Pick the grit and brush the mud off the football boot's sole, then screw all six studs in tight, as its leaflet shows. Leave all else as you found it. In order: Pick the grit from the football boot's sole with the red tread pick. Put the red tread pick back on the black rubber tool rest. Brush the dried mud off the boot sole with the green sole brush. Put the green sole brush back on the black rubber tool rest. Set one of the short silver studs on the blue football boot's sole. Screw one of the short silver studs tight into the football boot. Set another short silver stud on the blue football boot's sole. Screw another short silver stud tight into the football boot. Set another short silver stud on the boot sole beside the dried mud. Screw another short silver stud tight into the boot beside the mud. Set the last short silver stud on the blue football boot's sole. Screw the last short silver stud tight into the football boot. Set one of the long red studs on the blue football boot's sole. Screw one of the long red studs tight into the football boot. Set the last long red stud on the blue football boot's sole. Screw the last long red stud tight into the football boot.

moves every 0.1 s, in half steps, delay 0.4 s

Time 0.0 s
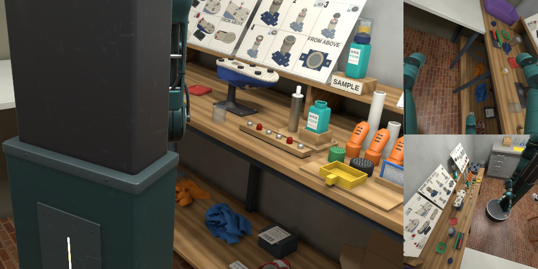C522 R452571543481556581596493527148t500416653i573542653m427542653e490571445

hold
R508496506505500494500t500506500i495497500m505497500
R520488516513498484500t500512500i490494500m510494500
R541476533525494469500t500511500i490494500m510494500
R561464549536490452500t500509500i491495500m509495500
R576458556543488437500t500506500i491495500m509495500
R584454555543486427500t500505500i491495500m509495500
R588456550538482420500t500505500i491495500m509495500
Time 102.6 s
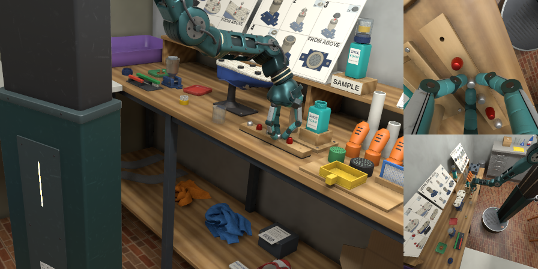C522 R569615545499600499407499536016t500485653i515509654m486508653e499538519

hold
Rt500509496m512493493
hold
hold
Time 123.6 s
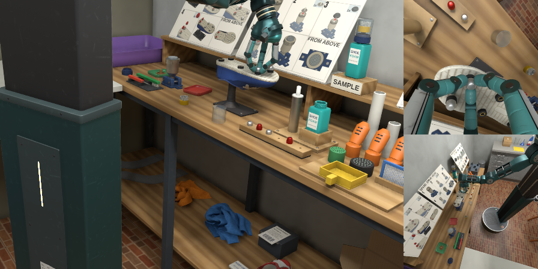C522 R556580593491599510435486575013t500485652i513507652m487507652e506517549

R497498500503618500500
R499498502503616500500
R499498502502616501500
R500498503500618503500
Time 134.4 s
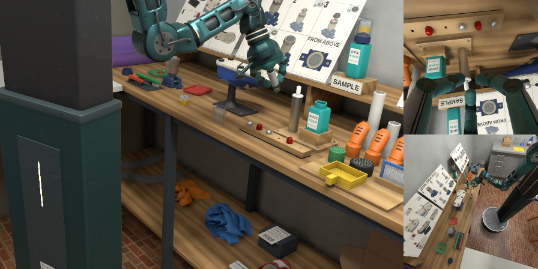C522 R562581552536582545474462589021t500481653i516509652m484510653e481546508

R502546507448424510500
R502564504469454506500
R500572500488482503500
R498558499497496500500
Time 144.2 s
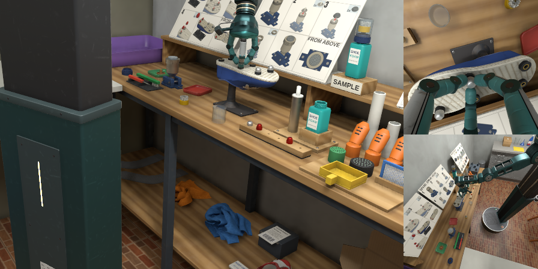C522 R543578608508597522528477593013t500485652i513508652m487507652e507504559

R501504506499620507500i495495497
R502504504501620508500i495495497
R503504505504620508500i495495497
R503504503505618507500i495495497
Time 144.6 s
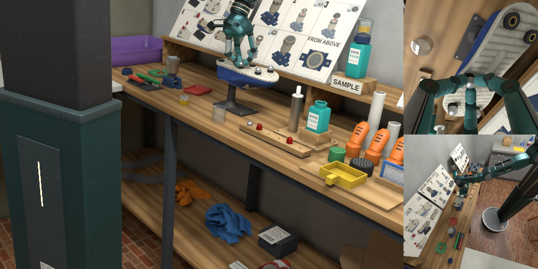C522 R542578608520597509589478541013t500485652i513507652m487507652e509504558

R503504503503618505500i495495497
R503504503505618504500i495495497
R503504503504620501500i495495497
R503504500504620501500i495495497
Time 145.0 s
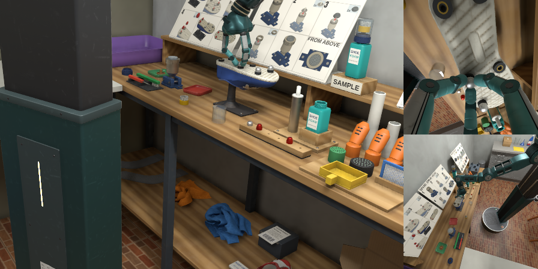C522 R543579609517598494593482470013t500485652i513507652m487508652e509508555

R503504500504620501500t500506497i495495497
R503504500503618500500i495495497
R502504501501592498500i495495497
R502504501503548497500t500505498i495495498
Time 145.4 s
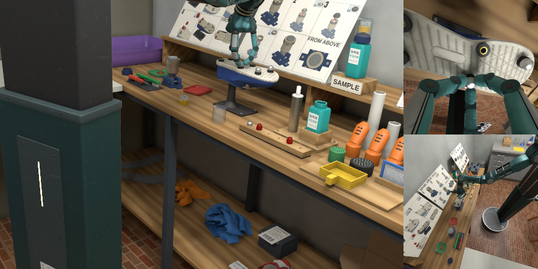C522 R543579609506599486540485409013t500485652i513507652m487508652e505518549

R502504501501514498500i495495498
Ri495494497
Ri495494497
Rt500503499i498497499m503498499
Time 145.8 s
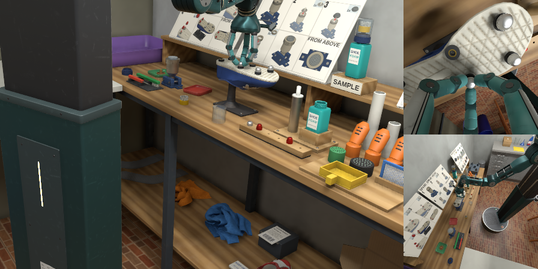C522 R543579609495599488464486408013t500485652i513508652m487508652e501523547

R500504500t500499500i500500501m501500500
R500504500500498500500i501500500m499500500
Rt500498500i501501500m499501500
R500504500497474500500t500498500i502501499m498501500
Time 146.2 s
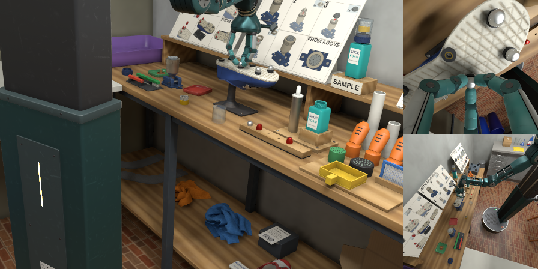C522 R543579609495599489458487410014t500485652i513508652m487508652e500524547

R499502502494432501500t500497500m498501500
R499500502494398501500t500496500i504502500m496502500
R499500502496386502500t500496500m496502500
R498500499497384500500
R498498499498384499500
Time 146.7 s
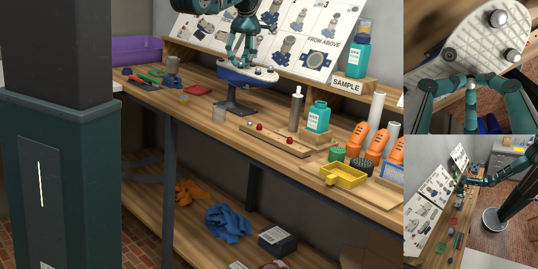C522 R543579609496599486471486405018t500482652i515509652m485509653e501522547

R498500499498382499500
R500500500498382499500
R498500499498382499500
R498500496500384497500
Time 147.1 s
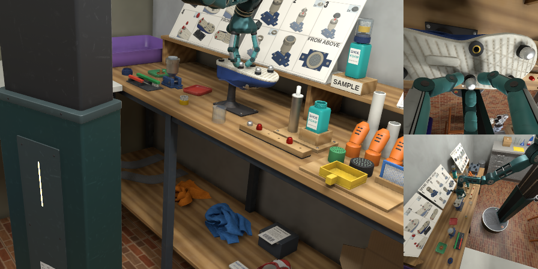C522 R543579609509598485548482414027t500478652i519511653m481511653e506516551

R498500496499384494500
R500500497499382494500
R500500497501382496500t500499501
R501500496501384498500t500498501
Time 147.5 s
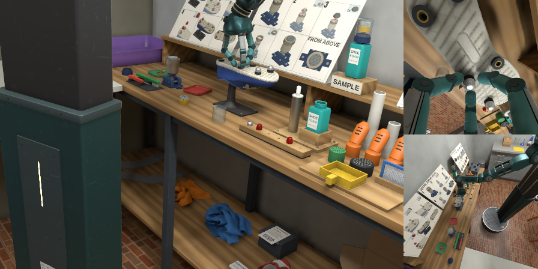C522 R543579609518598494593481470027t500478652i519511653m481511653e509508555

R501500498498384499500t500499500
R503498500498382499500
R503500500498382499500t500501500
R507500501497384497500t500503499
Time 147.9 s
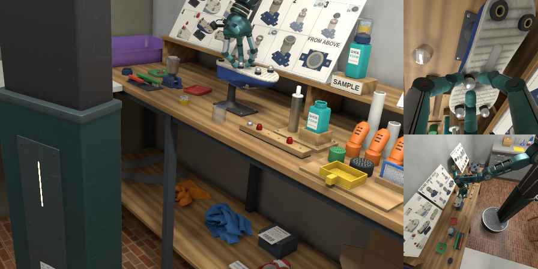C522 R543579609519597512584477550027t500478652i519511653m481511653e509504559

R513500503495384496500t500504499
R521498506497382495500t500505499
R531498509501382493500t500505499m503498499
R537496514505380491500
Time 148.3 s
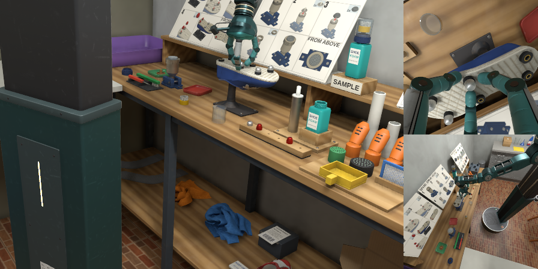C522 R542579608503597522518478596030t500474653i519511653m481511653e507504560

R541494525508380491500t500502499m504498498
R542492537510378490500t500498500m502499499
R520504523504378495500t500496501
R500506510503380497500t500497501m499500501
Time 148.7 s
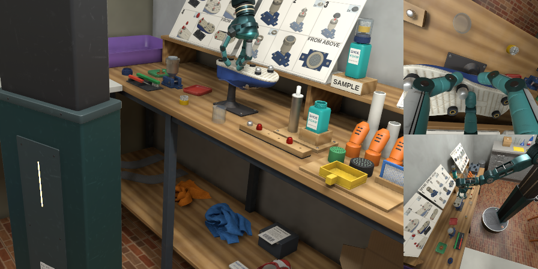C522 R538580606485598512441481579029t500479653i519511653m479512653e503509559

R490496502504380498500
R488496498504382498500t500497501
R496498499504408498500
R505502504503452500500
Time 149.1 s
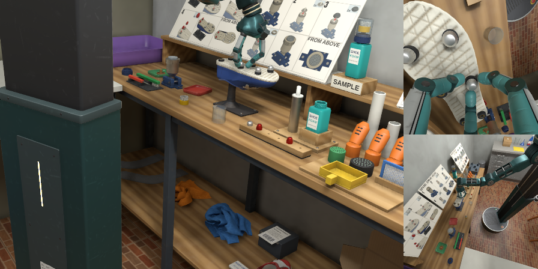C522 R545580609482598498402482497025t500480651i519511653m481511652e500519553

hold
hold
hold
hold
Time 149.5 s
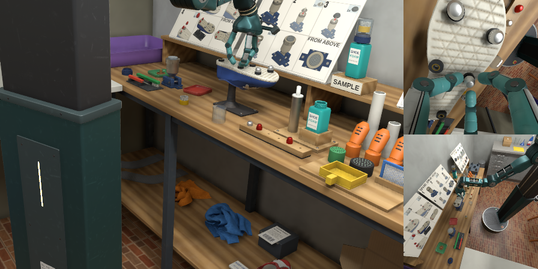C522 R542579608488599489426484435028t500477652i519511653m481511653e499522549

R498498496
R498498496
hold
hold
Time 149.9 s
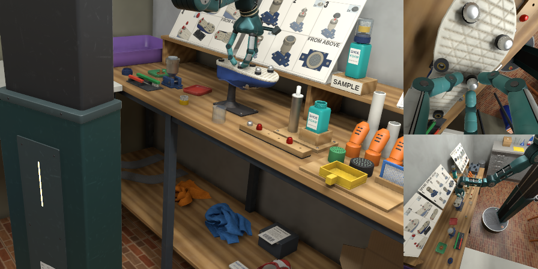C522 R543579609489599489430484430028t500477652i519511653m481511653e500522549

hold
hold
Rt500504500i496498500m504497500
Rt500510500i495497500m505497500
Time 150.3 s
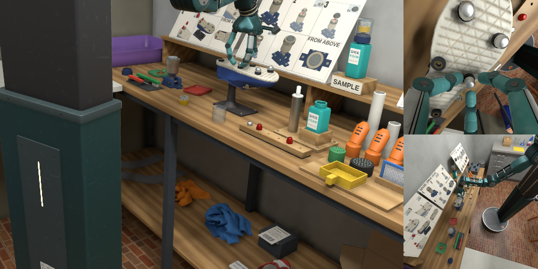C522 R543579608488599489430484430028t500477652i519511653m481511653e499523548

Rt500505500m506497500
Rt500503500i495497500m506497500
Rt500503499i498499499m503498499
Rt500507497i493496496m507496496
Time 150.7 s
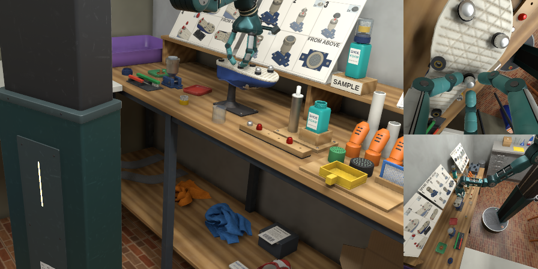C522 R543579608489599489430484430026t500478653i518511653m481511653e499523548

Rt500511495i488493493m511493492
Rt500512494i487493492m512493492
R498500499500514500500i488493493
R500498497500556500500
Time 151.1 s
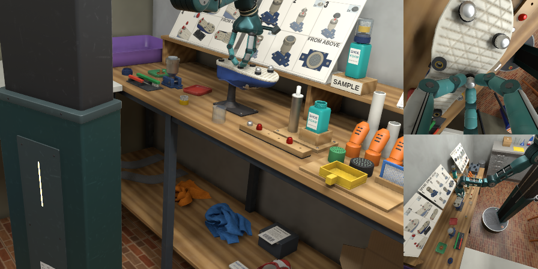C522 R543579609488599489430484430015t500483653i514508653m487508653e499522549

R500498497499596502500
R498500496499616502500
R498500496499618502500
R498498496499618502500
